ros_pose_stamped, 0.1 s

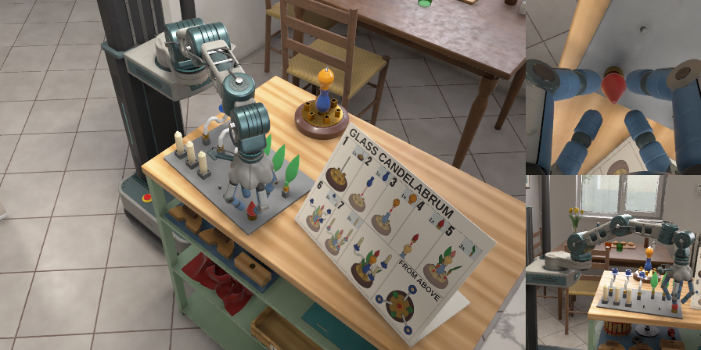R 681 -298 75, 0 0 -100, 35 94 0, 40, tips 0 -29 157, 29 0 157, 0 30 157, -29 0 157. Base. Camera 1267 -898 1042, -47 51 -72, 74 67 0
pose: {position: {x: 0.6810, y: -0.2978, z: 0.0747}, orientation: {x: -0.178, y: -0.984, z: 0.001, w: 0.002}}
gripper: {position: 0.0401}
thumb: {thumb_x: 0.0000, thumb_y: -0.0294, thumb_z: 0.1572}
index: {index_x: 0.0292, index_y: 0.0000, index_z: 0.1571}
middle: {middle_x: 0.0000, middle_y: 0.0297, middle_z: 0.1572}
ring: {ring_x: -0.0293, ring_y: 0.0000, ring_z: 0.1572}
base: {forward: 0.0000, left: 0.0000, turn_left: 0.000}

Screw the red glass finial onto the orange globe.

pose: {position: {x: 0.6811, y: -0.2979, z: 0.0506}, orientation: {x: -0.178, y: -0.984, z: 0.001, w: 0.001}}
gripper: {position: 0.0402}
thumb: {thumb_x: 0.0000, thumb_y: -0.0293, thumb_z: 0.1570}
index: {index_x: 0.0295, index_y: 0.0000, index_z: 0.1572}
middle: {middle_x: 0.0000, middle_y: 0.0300, middle_z: 0.1570}
ring: {ring_x: -0.0296, ring_y: 0.0000, ring_z: 0.1570}
